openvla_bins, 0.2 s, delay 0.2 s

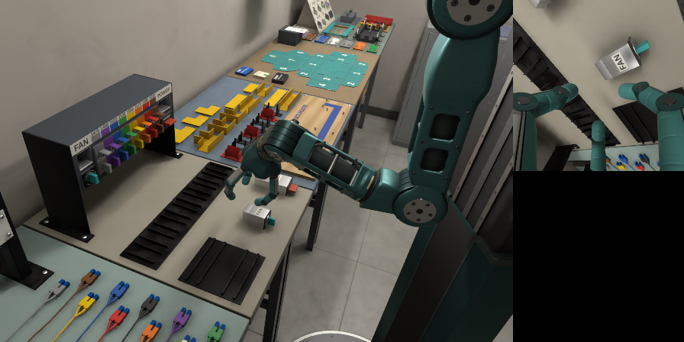R -25 50 935, -34 67 66, 1 70 -71, 58, tips 0 -37 152, 32 18 152, -32 19 153. Base. Camera 684, 7 -81 -58

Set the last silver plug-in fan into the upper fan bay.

141 135 130 127 126 124 100 128 128 128 128 128 128 128 128 128 128 128 128
